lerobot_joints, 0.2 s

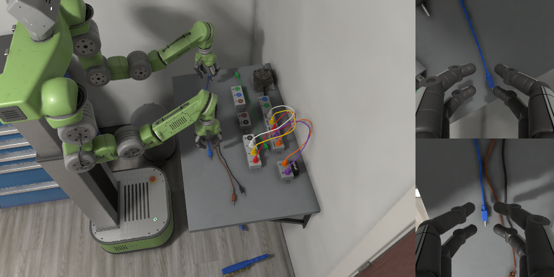R joints -12 -17 84 46 61 -149 77, 488 -109 64, 0 0 -100, 100 -7 0, 24, tips 18 -20 147, 18 20 147, -18 21 147, -18 -20 147. L joints 9 -2 70 47 64 -152 18, 534 268 64, 0 -1 -100, -80 60 0, 25, tips 19 20 147, 18 -20 147, -18 -21 146, -18 20 147. Torso joints 685. Base. Camera 440 -899 1246, 3 56 -82, 99 -14 -6
{"right_j1.pos": -12.1, "right_j2.pos": -16.9, "right_j3.pos": 84.4, "right_j4.pos": 45.6, "right_j5.pos": 60.9, "right_j6.pos": -148.7, "right_j7.pos": 76.9, "right_grip.pos": 19, "right_thumb_x.pos": 18.5, "right_thumb_y.pos": -20.4, "right_thumb_z.pos": 146.7, "right_index_x.pos": 18.4, "right_index_y.pos": 20.1, "right_index_z.pos": 146.8, "right_middle_x.pos": -18.4, "right_middle_y.pos": 20.5, "right_middle_z.pos": 147.0, "right_ring_x.pos": -18.4, "right_ring_y.pos": -19.9, "right_ring_z.pos": 147.0, "left_j1.pos": 9.0, "left_j2.pos": -1.8, "left_j3.pos": 69.5, "left_j4.pos": 46.6, "left_j5.pos": 63.8, "left_j6.pos": -151.9, "left_j7.pos": 17.6, "left_grip.pos": 19, "left_thumb_x.pos": 18.5, "left_thumb_y.pos": 20.5, "left_thumb_z.pos": 146.9, "left_index_x.pos": 18.4, "left_index_y.pos": -20.1, "left_index_z.pos": 146.5, "left_middle_x.pos": -18.4, "left_middle_y.pos": -20.6, "left_middle_z.pos": 146.5, "left_ring_x.pos": -18.4, "left_ring_y.pos": 20.1, "left_ring_z.pos": 146.6, "t1.pos": 685.4, "forward.pos": 0.0, "left.pos": 0.0, "turn_left.pos": 0.0}

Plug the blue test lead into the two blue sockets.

{"right_j1.pos": -12.7, "right_j2.pos": -16.9, "right_j3.pos": 80.9, "right_j4.pos": 48.6, "right_j5.pos": 59.1, "right_j6.pos": -147.2, "right_j7.pos": 72.1, "right_grip.pos": 19, "right_thumb_x.pos": 18.5, "right_thumb_y.pos": -20.5, "right_thumb_z.pos": 146.7, "right_index_x.pos": 18.4, "right_index_y.pos": 20.2, "right_index_z.pos": 146.7, "right_middle_x.pos": -18.4, "right_middle_y.pos": 20.6, "right_middle_z.pos": 146.9, "right_ring_x.pos": -18.4, "right_ring_y.pos": -19.1, "right_ring_z.pos": 147.1, "left_j1.pos": 9.6, "left_j2.pos": -2.2, "left_j3.pos": 69.3, "left_j4.pos": 45.4, "left_j5.pos": 59.9, "left_j6.pos": -147.2, "left_j7.pos": 18.6, "left_grip.pos": 20, "left_thumb_x.pos": 18.6, "left_thumb_y.pos": 20.7, "left_thumb_z.pos": 147.2, "left_index_x.pos": 18.4, "left_index_y.pos": -20.2, "left_index_z.pos": 146.5, "left_middle_x.pos": -18.4, "left_middle_y.pos": -21.0, "left_middle_z.pos": 147.1, "left_ring_x.pos": -18.4, "left_ring_y.pos": 19.9, "left_ring_z.pos": 146.5, "t1.pos": 686.8, "forward.pos": 0.0, "left.pos": 0.1, "turn_left.pos": 0.0}
